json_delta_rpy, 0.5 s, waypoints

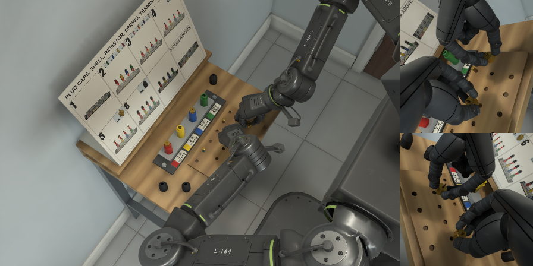R 375 -77 91, 1 0 -100, 79 61 1, 9, tips 12 28 104, 20 50 106, 5 50 105, -9 35 51, -18 34 46. L 371 -4 91, 0 0 -100, -82 58 0, 8, tips 13 -28 104, 20 -48 106, 5 -51 106, -8 -34 52, -18 -33 47. Base. Camera 187 399 1189, 24 -32 -92, -83 -56 -2

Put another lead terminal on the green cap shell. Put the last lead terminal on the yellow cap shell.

{"right": {"position": {"x": 118.5, "y": -8.0, "z": 33.6}, "rotation": {"roll": -0.2, "pitch": 1.0, "yaw": 19.4}, "grip": 0.00, "thumb": {"thumb_x": 1.2, "thumb_y": 5.0, "thumb_z": -1.8}, "index": {"index_x": -0.7, "index_y": -3.1, "index_z": -1.0}, "middle": {"middle_x": -0.2, "middle_y": -1.4, "middle_z": 0.1}, "ring": {"ring_x": -0.2, "ring_y": 0.2, "ring_z": -0.1}, "little": {"little_x": 0.3, "little_y": 0.0, "little_z": -0.1}}, "left": {"position": {"x": 118.4, "y": 25.4, "z": 34.2}, "rotation": {"roll": -0.3, "pitch": 0.4, "yaw": 4.4}, "grip": 0.00, "thumb": {"thumb_x": 0.2, "thumb_y": -5.2, "thumb_z": -1.1}, "index": {"index_x": -0.7, "index_y": 2.8, "index_z": -0.8}, "middle": {"middle_x": -0.1, "middle_y": 2.7, "middle_z": 0.3}, "ring": {"ring_x": -0.2, "ring_y": 0.7, "ring_z": 0.5}, "little": {"little_x": -0.5, "little_y": 0.1, "little_z": 0.9}}}
